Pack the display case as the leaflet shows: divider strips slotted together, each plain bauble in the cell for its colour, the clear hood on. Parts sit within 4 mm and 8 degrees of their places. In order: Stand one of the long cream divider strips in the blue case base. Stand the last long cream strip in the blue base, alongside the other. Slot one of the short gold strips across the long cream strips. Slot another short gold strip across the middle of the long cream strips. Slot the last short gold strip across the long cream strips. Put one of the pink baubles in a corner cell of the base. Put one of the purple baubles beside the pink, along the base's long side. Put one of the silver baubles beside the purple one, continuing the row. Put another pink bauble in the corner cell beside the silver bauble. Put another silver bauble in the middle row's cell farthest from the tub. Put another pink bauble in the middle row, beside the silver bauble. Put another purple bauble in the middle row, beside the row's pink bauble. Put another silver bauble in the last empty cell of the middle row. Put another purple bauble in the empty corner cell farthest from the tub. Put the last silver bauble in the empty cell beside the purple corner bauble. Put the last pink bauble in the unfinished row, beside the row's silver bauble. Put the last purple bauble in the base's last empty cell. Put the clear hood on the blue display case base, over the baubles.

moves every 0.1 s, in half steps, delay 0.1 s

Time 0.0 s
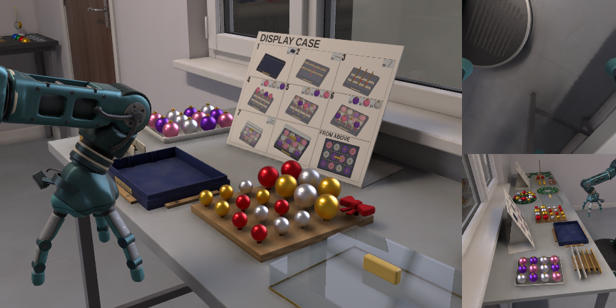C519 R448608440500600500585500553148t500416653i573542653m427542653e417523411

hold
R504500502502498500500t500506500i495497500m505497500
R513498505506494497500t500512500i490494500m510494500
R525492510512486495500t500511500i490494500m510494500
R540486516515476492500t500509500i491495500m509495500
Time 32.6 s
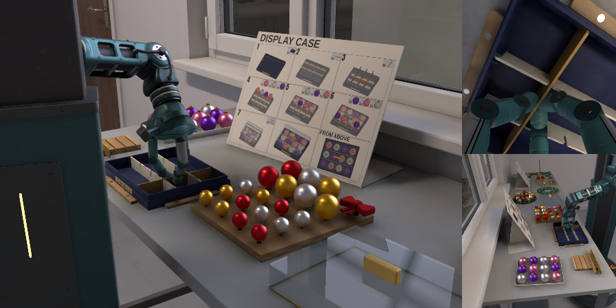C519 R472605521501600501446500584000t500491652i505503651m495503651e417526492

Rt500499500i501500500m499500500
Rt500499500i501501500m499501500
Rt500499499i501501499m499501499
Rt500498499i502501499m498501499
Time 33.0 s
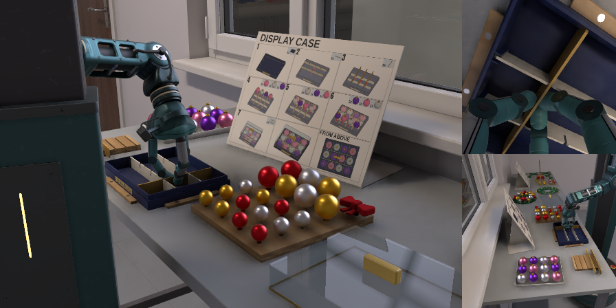C519 R472605521501600501446500584003t500488653i507504651m493504652e417526492

Ri503501500
hold
R498498498t500497500i506504501m495503501
R498484498i510505502m492505502
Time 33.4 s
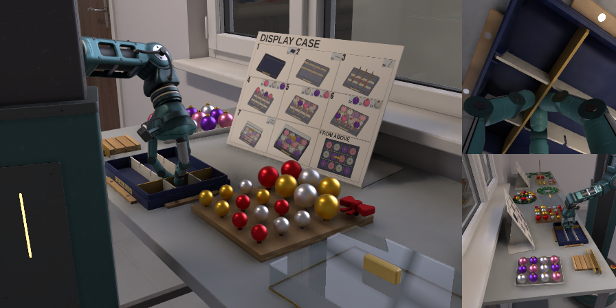C519 R472605521501600501446499584005t500486652i507504650m492505650e417526492

R498464498500500500500i510506503m492505502
R496444504500496500500t500499501i505503502m496502501
R489436513500490500500t500499501i501500501
R469450535500476500500
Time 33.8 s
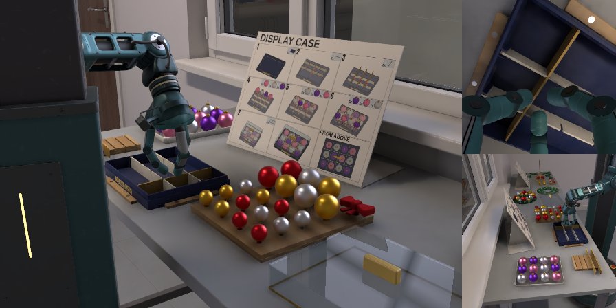C519 R471596521501600501444499583020t500483652i517510653m484509652e414526490

R450472559500462500500
R434490581500448500500
R423498592500440500500
R417500599500436502500
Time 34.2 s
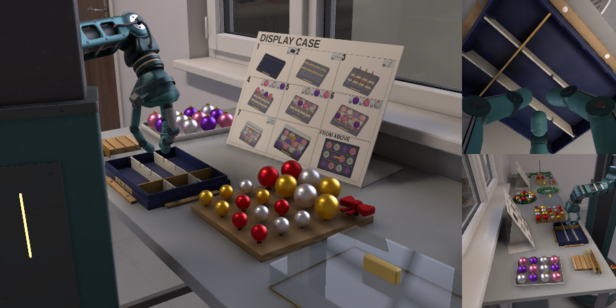C519 R459590535501600501421500562019t500482653i516509653m484509652e414526488

R416500601500434502500
R417502599500434502500
R418502601500432502500
R418500601500434502500
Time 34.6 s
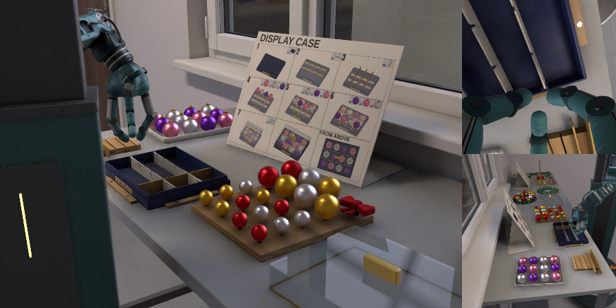C519 R441590556501600500401501517019t500482653i516509653m484509652e415525495

R417500599500434502500
R419500594502438502500
R428500586502444502500
R444502568500454502500
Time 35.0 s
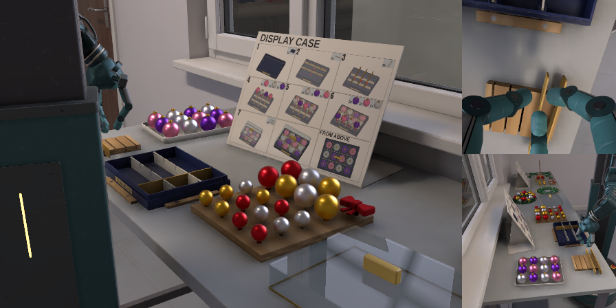C519 R423590576501600500404501471019t500482653i516509653m484509652e412524507

R461508548500468502500
R477520528502482502500
R489528511502492502500
R498520502
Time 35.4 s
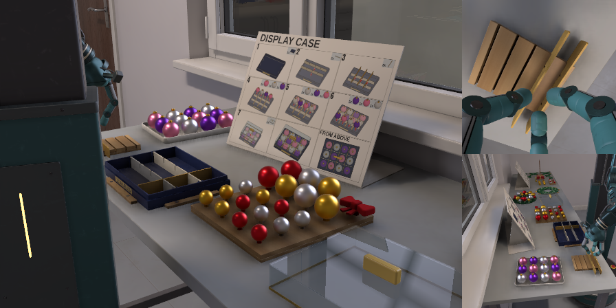C519 R416594585500600500413500451019t500482653i516509653m484509652e411522513

R500506502
hold
R500500500
R500504500
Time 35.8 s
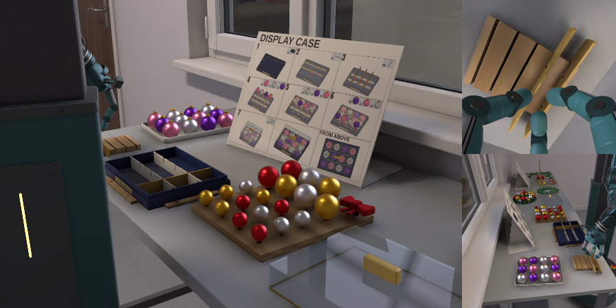C519 R416595585500600500413500451019t500482653i516509653m484509652e411522513

R500518500
R500534500
R500540498
R500534500
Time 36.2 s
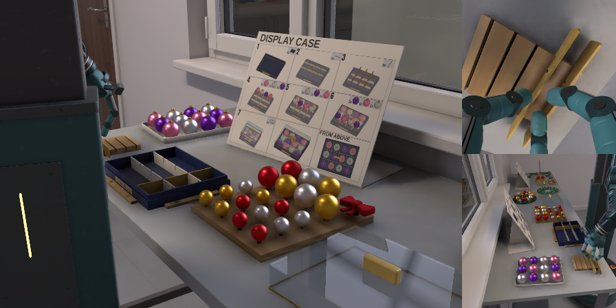C519 R416601585500600500413500451019t500482653i516509653m484509652e410522515

R500520500
hold
hold
hold
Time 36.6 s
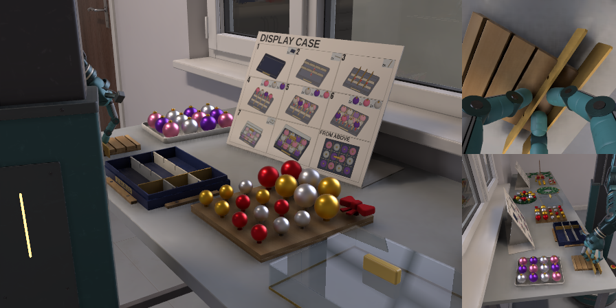C519 R416604585500600500413500451019t500482653i516509653m484509652e410521516

Rt500505500i495497500m504498500
hold
Rt500506500i495497500m504498500
Rt500506500i495497500m504498500
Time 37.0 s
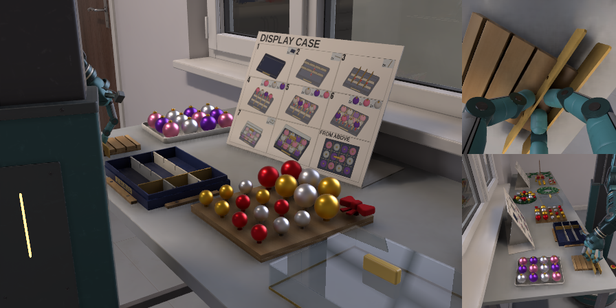C519 R416604585500600500413500451010t500487653i512507653m488507652e410521516

Rt500505500i495497500m504498500
Rt500500499i499499499m504498500
Rt500500499m505497500
Rm505497500
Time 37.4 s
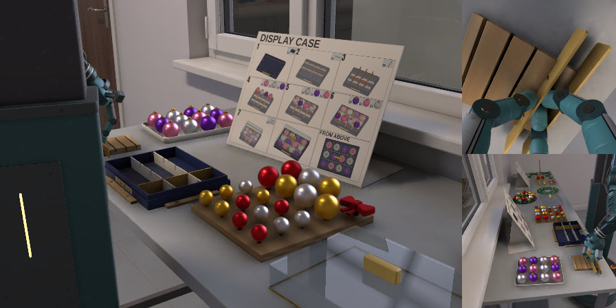C519 R416604585500600500413500451006t500488653i510506653m491505653e410521516

Ri499499499m504498499
Rt500514493i484491490m516491489
Rt500525484i471483477m528484475
Rt500533476i465480466m536479463
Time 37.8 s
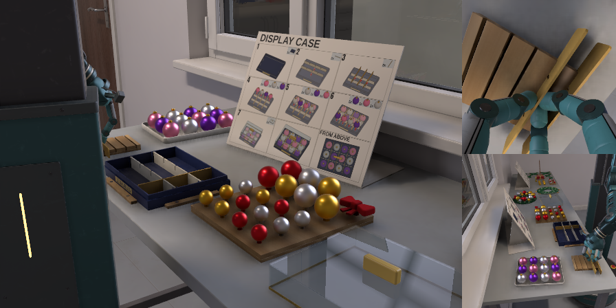C519 R416604585500600500413500451000t500490652i506503650m494503652e410521516

R500490500m534480465
R500474500t500531477
R502454498
R504436496500504500500
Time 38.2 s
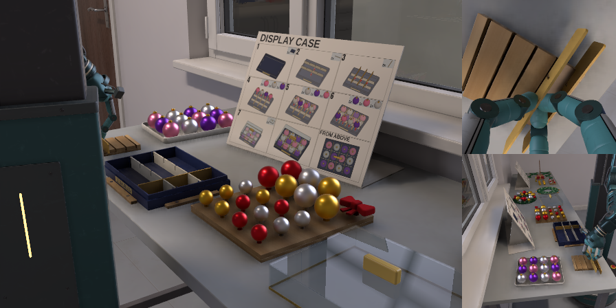C519 R416598585500600500413500451000t500490652i505503650m495503651e411522514

R515438484498514500500
R531454467498528502500
R549474445498544502500
R563490429496558502500
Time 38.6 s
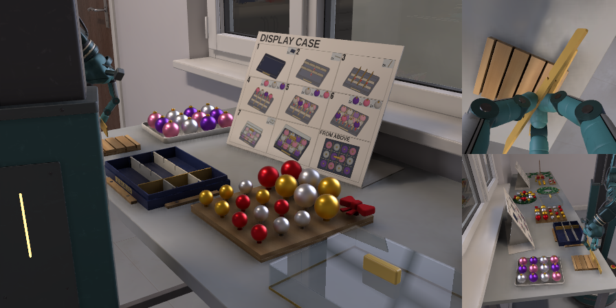C519 R422588578499600500405499470000t500491652i505503650m495503651e413524507

R573498422494564503500
R574500418494566503500
R574500418494568501500
R574502418494568501500
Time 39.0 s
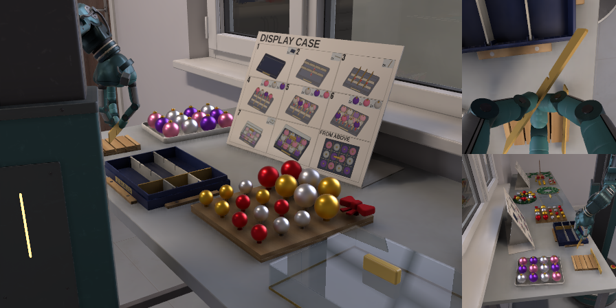C519 R438587561496600498402496519000t500491652i505503650m495503651e416525500

R574502418492568501500
R574500418492568501500
R573500420492564499500
R567502427492560499500
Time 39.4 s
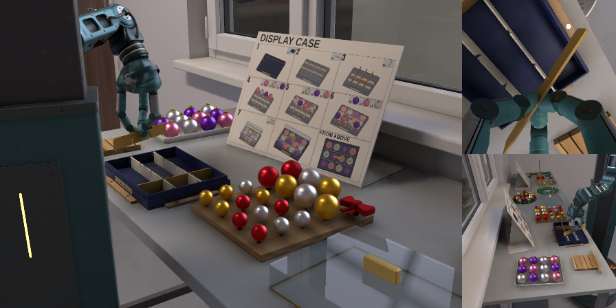C519 R454588543493600497423497564000t500491652i505503650m495503651e418525497

R554506440494550499500
R540516458494536499500
R525526473496522498500m533480466
R513534489498510500500
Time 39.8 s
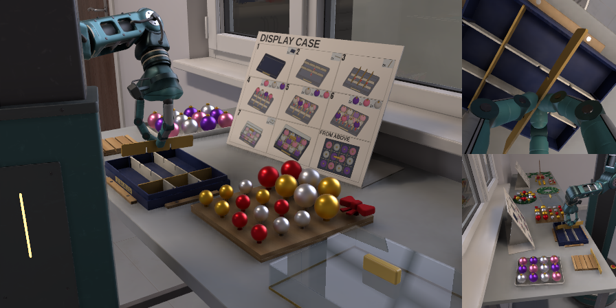C519 R463591533492600495445499583000t500491652i505503650m495503651e420525498

R504528496
R502514500
hold
hold
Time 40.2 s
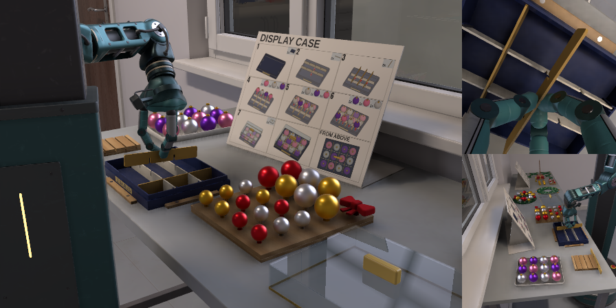C519 R464595533491600495446499584000t500491652i505503650m495503651e421525498

Rm533480467
R500504500498500498500
R500512500498502498500
R500516500
R500516500
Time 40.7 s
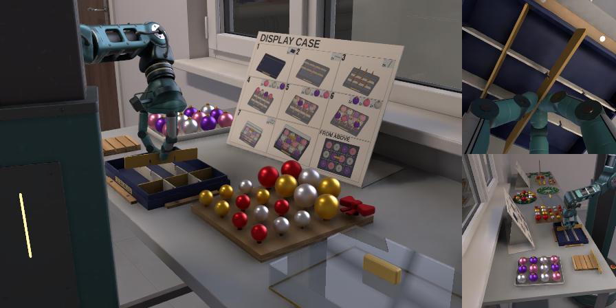C519 R464597533492600494446501584000t500491652i505503650m495503651e421525499

R502512500m533480467
R502508502m533480467
Rm533480467
R502500502m532480467
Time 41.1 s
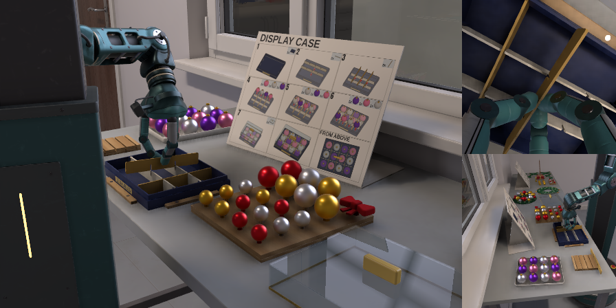C519 R464599533492600494446501584000t500491652i505503650m495503651e422525500

R502502500502500498500m532480467
R500504500503500494500m532480467
R498506498505500489500m532480467
R496508498507500489500m532480468
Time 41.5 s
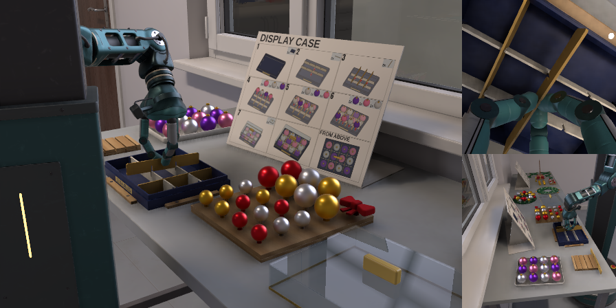C519 R465600533496600497446501584000t500491652i505503650m495503651e420525498

R496510498505500491500i467481467m532480468
R498516498m532480468
R500518498m532479467
R500516500t501531477m532479468
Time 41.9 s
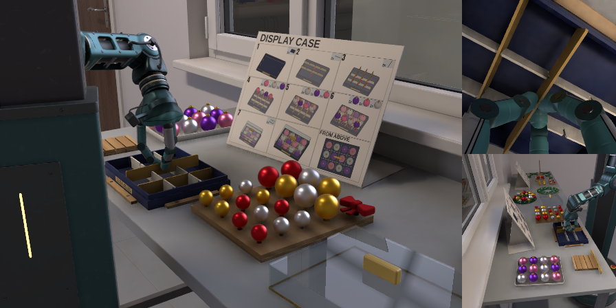C519 R464603533500600499446501584000t500491652i505503650m495503651e419525497

R500514500m532479468
R500512500m532479468
R500508500m532479468
Rm532479468
